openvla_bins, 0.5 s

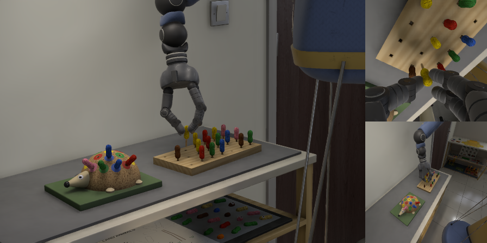R 8 14 1694, 13 99 -9, 95 -15 -26, 8, tips 0 -14 177, 15 13 178, -15 20 178. Base. Camera 1357, -3 -97 -25

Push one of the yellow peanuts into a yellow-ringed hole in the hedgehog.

112 119 68 135 111 190 0 128 128 128 128 128 128 128 128 128 128 128 128
